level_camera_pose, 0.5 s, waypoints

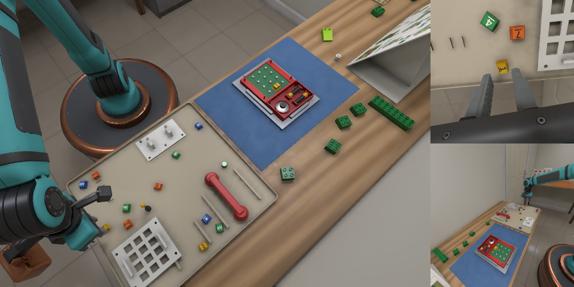R -297 591 67, 0 100 0, 72 0 -69, 27. Camera 646, -3 91 42, 100 3 0
R426648267500600500572500431027

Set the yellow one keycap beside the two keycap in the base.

R426656267500600500573500431027
